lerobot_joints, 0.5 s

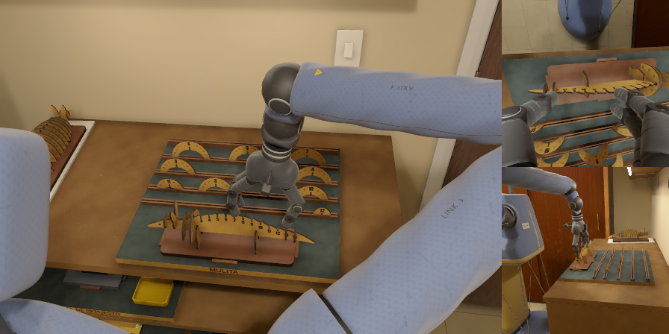R joints 124 49 -113 128 -69 21 87, 595 -196 129, 0 17 -99, 13 98 17, 95, tips 0 -59 176, 15 60 178, -15 58 178. Torso joints 587. Base. Camera -147 -307 905, 75 14 -65, 15 -99 -4
{"j1.pos": 124.3, "j2.pos": 49.2, "j3.pos": -113.4, "j4.pos": 128.5, "j5.pos": -69.0, "j6.pos": 21.2, "j7.pos": 87.4, "grip.pos": 62, "thumb_x.pos": 0.0, "thumb_y.pos": -59.1, "thumb_z.pos": 176.2, "index_x.pos": 15.2, "index_y.pos": 59.5, "index_z.pos": 177.7, "middle_x.pos": -15.2, "middle_y.pos": 57.5, "middle_z.pos": 178.1, "t1.pos": 587.5, "forward.pos": 0.0, "left.pos": 0.0, "turn_left.pos": 0.0}

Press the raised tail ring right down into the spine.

{"j1.pos": 123.4, "j2.pos": 50.0, "j3.pos": -114.8, "j4.pos": 129.0, "j5.pos": -66.6, "j6.pos": 19.4, "j7.pos": 87.6, "grip.pos": 63, "thumb_x.pos": 0.0, "thumb_y.pos": -60.0, "thumb_z.pos": 176.5, "index_x.pos": 15.2, "index_y.pos": 60.0, "index_z.pos": 180.6, "middle_x.pos": -15.2, "middle_y.pos": 57.9, "middle_z.pos": 178.1, "t1.pos": 585.4, "forward.pos": 0.0, "left.pos": 0.0, "turn_left.pos": 0.0}
